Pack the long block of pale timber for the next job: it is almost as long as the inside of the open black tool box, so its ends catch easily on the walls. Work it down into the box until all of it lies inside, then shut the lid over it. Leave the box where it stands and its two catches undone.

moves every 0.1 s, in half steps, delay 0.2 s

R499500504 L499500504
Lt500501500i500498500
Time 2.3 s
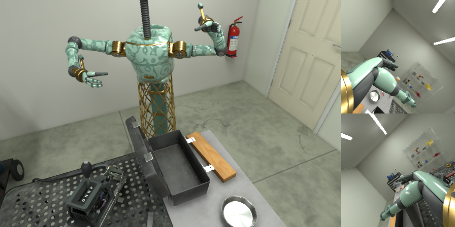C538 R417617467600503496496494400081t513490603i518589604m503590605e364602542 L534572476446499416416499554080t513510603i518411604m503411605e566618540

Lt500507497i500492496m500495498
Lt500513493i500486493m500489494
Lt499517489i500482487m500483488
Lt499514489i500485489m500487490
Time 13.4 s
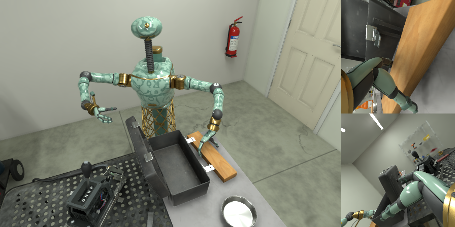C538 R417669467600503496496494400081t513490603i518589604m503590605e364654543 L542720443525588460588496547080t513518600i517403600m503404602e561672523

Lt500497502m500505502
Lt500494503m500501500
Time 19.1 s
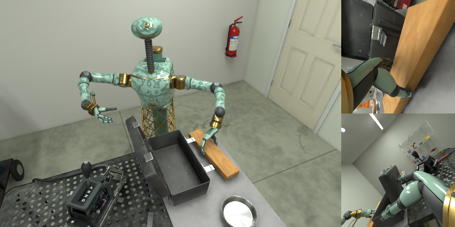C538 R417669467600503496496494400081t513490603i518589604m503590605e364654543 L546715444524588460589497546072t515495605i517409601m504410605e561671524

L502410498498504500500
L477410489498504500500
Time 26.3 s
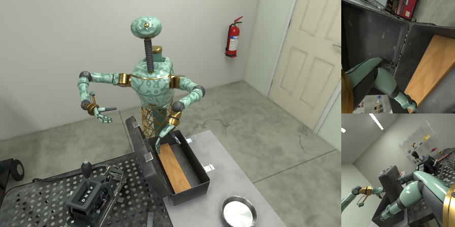C538 R417669467600503496496494400081t513490603i518589604m503590605e364654543 L489688427525586456592493538080t513515601i517407602m504405603e532657496

L474416547495498505500
L470416546495498505500
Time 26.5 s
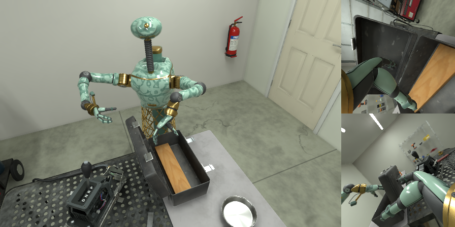C538 R417669467600503496496494400081t513490603i518589604m503590605e364654543 L486679431524586455592495539080t513515601i517407602m504405603e533653498

L466418544497496506500
L459422539497496506500
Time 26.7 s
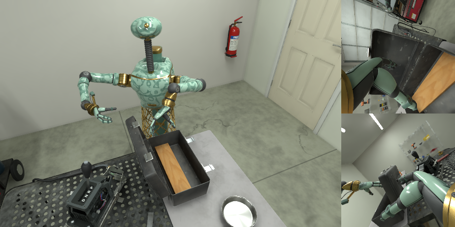C538 R417669467600503496496494400081t513490603i518589604m503590605e364654543 L483669436522586454591498540080t513515601i517407602m504405603e532648500

L447426535495496505500
L432440523496494503500
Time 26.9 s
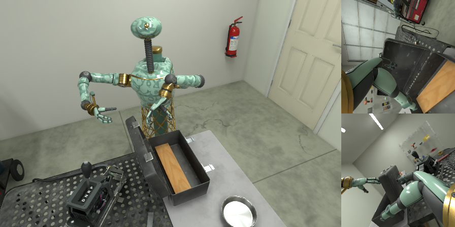C538 R417669467600503496496494400081t513490603i518589604m503590605e364654543 L479660441521586453591500542080t513515601i517407602m504405603e530643501

L418458511498494502500
L409486498500492500500
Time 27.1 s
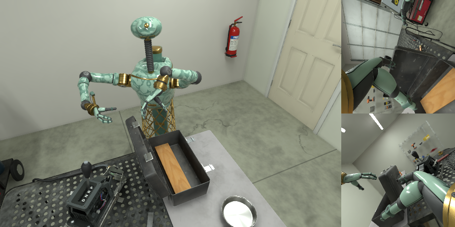C538 R417669467600503496496494400081t513490603i518589604m503590605e364654543 L473651445520585452590503543080t513515601i517407602m504405603e525638503

L411510488500492500500
L425524484498494498500
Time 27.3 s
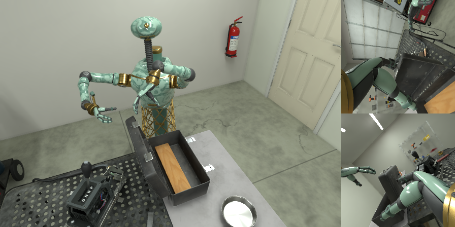C538 R417669467600503496496494400081t513490603i518589604m503590605e364654543 L467647446521585452589503545080t513515601i517407602m504405603e515635503

L442530484499496496500
L463526491500496498500
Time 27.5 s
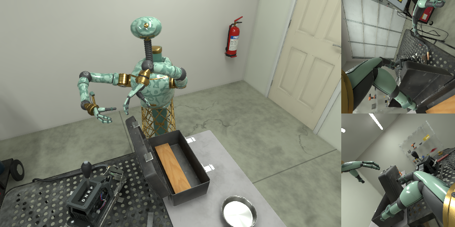C538 R416669467600503496496494400081t513490603i518589604m503590605e364654543 L454647444523585453587502549080t513515601i517407602m504405603e504634503

L482518498
L496510501
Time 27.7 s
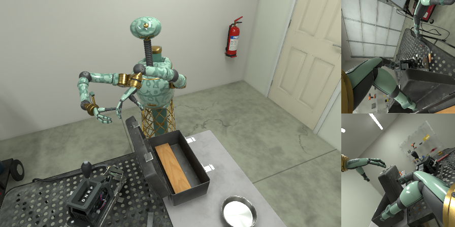C538 R416669467600503496496494400081t513490603i518589604m503590605e364654543 L446650442526585454586501550080t513515601i517407602m504405603e495636503

hold
hold
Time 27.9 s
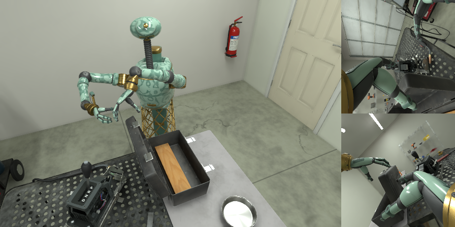C538 R416669467600503496496494400081t513490603i518589604m503590605e364654543 L444652441527585454586500551080t513515601i517407602m504405603e491638503

hold
hold
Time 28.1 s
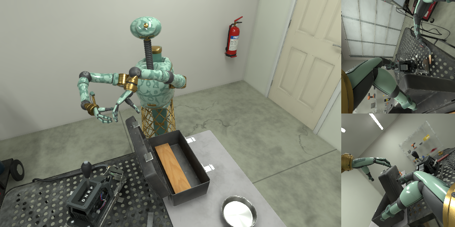C538 R417669467600503496496494400081t513490603i518589604m503590605e364654543 L443653441527585454586501551080t513515601i517407602m504405603e491638503

hold
L505502505
L508502503
hold
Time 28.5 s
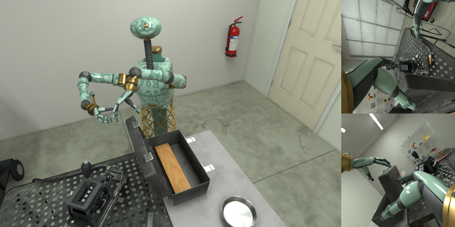C538 R417669467600503496496494400081t513490603i518589604m503590605e364654543 L443653441526585454586501551080t513515601i517407602m504405603e491638503

hold
hold
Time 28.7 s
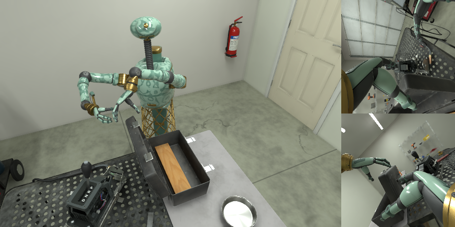C538 R417669467600503496496494400081t513490603i518589604m503590605e364654543 L444653441526585454586501551080t513515601i517407602m504405603e491638503

L507512505502498498500t500495502i500505502m500506502
L512524502506496499500
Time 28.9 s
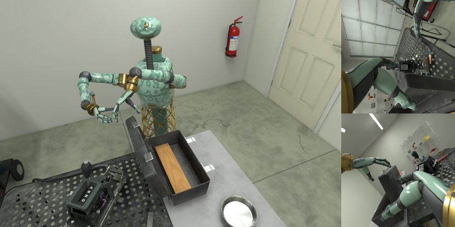C538 R417669467600503496496494400081t513490603i518589604m503590605e364654543 L444653441526585454586501551080t513515601i517407602m504405603e491638503

L518540498512494498500t500497502i500502501m500501500
L525548497516492498500t500490502i500506502m500502500
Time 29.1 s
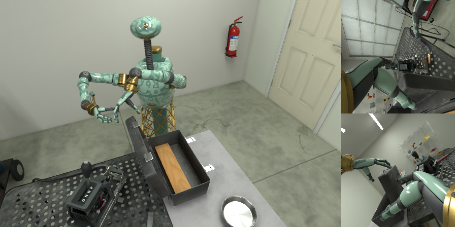C538 R417669467600503496496494400081t513490603i518589604m503590605e364654543 L444653441527585455586500552080t513514602i517408603m504407603e491638503

L536530499518492504500t500499501i500501501m500502501
L549504498517492512500t500488503i500507502m500505502
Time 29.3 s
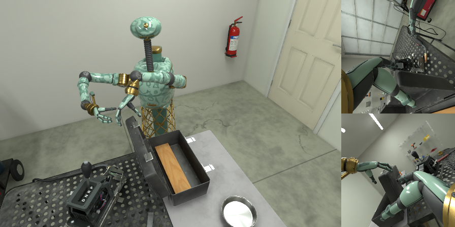C538 R417669467600503496496494400081t513490603i518589604m503590605e364654543 L446659440529587461584496554080t513511603i517411604m504409604e492640502

L561488494514494520500t500502500i500499500m500501501
L574482488513494524500
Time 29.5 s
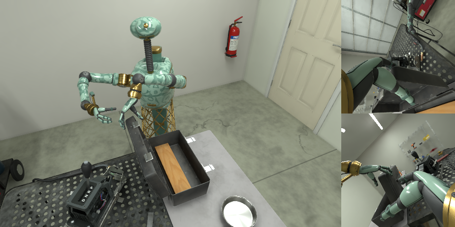C538 R416669467600503496496494400081t513490603i518589604m503590605e364654543 L449661440529590466583494556080t513507604i517413605m504411605e494641500

L579484482510494530500i500498499
L577490480508496533500
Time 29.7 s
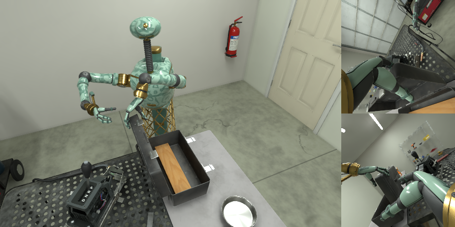C538 R416669467600503496496494400081t513490603i518589604m503590605e364654543 L456659438521594473582498558079t513505605i518413605m504413606e499641499

L573496479504500535500
L569502479500502534500
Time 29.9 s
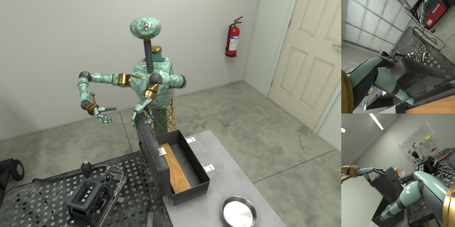C538 R417669467600503496496494400081t513490603i518589604m503590605e364654543 L464658436510597477580506559080t513508604i518412605m504412606e506641498

L567508481498502534500i500497499
L563512482498504534500i500496499
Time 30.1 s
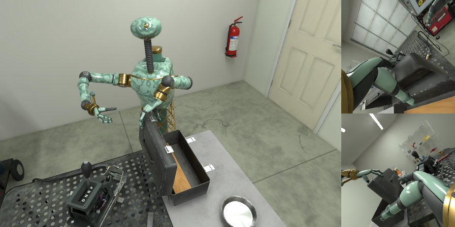C538 R417669467600503496496494400081t513490603i518589604m503590605e364654543 L472658433496598478579516559080t513509604i518415605m504412606e515644497

L553512481496506534500
L545510482494506533500
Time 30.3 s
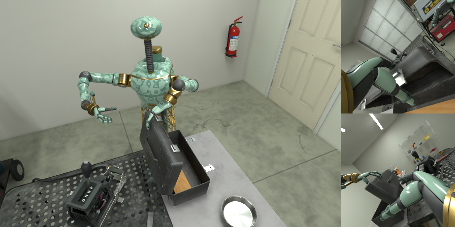C538 R417669467600503496496494400081t513490603i518589604m503590605e364654543 L479659430483596477577527558080t513509604i518414605m504412606e522647496

L538510487492506533500i501500500
L535514495490508533500i500501500
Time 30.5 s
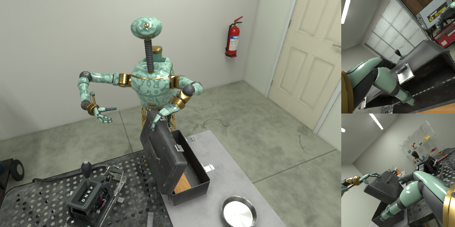C538 R417669467600503496496494400081t513490603i518589604m503590605e364654543 L484660428470592476574538556080t513509604i518411604m504412606e527652496

L539524507490508533500
L546532520492508533500
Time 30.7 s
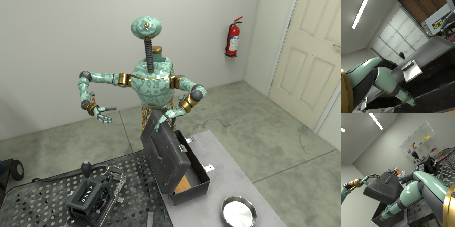C538 R417669467600503496496494400081t513490603i518589604m503590605e364654543 L487661426458587474570549552080t513509604i518411604m504412606e531656496

L549542527492510533500
L549552527490510533500
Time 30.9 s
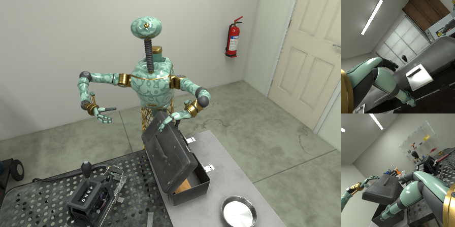C538 R417669467600503496496494400081t513490603i518589604m503590605e364654543 L491663427446580472564560548080t513510604i518412604m504412606e536662497

L543560526490508531500
L537564523490508529500
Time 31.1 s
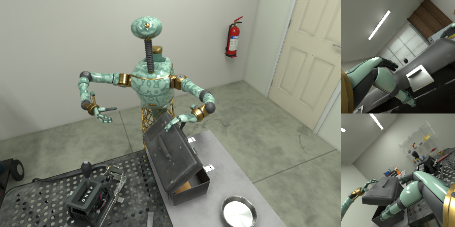C538 R417669467600503496496494400081t513490603i518589604m503590605e364654543 L497668429436571472558569543080t513510604i518412604m504412606e542669500

L530564518490506527500
L522560515493504521500
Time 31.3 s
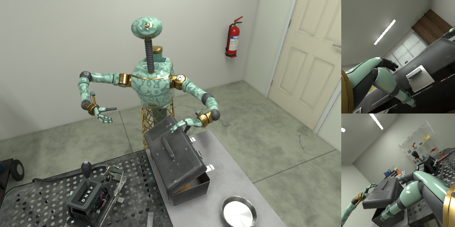C538 R417669467600503496496494400081t513490603i518589604m503590605e364654543 L502675432427562471550578539080t512510603i518412604m504412606e546677503

L518542515496502514500
L516522514497502510500
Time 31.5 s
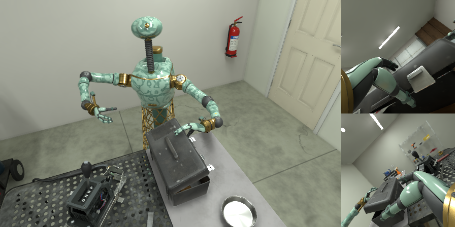C538 R417669467600503496496494400081t513490603i518589604m503590605e364654543 L505681433421553470542584535080t512510603i518412604m504412606e547683505

L516510514t501498501
L517504512t501497501
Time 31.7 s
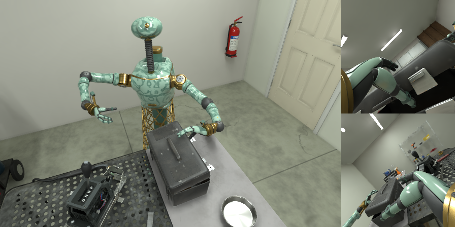C538 R417669467600503496496494400081t513490603i518589604m503590605e364654543 L507685434418548470538586533080t512511603i518412604m504412606e547686506

L519504513
L520504515
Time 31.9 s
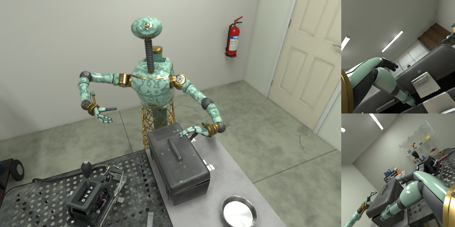C538 R417669467600503496496494400081t513490603i518589604m503590605e364654543 L510686435417547470537587532080t513509604i518412604m504412606e547687507

L528500518t500499500
L535494523t500501500
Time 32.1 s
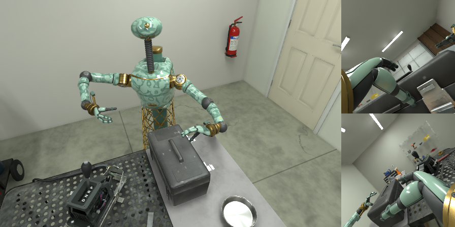C538 R417669467600503496496494400081t513490603i518589604m503590605e364654543 L512686436417547470537587533080t513509604i518412604m504412606e547687507

L540480534
L541470540
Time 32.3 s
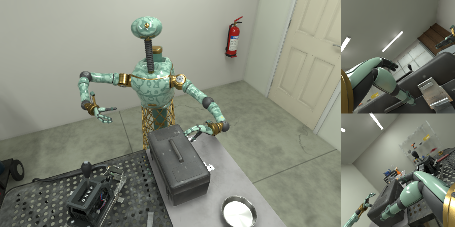C538 R417669467600503496496494400081t513490603i518589604m503590605e364654543 L516686438417547470538587533080t513508604i518412604m504412606e548687508

L530474534
L517482522
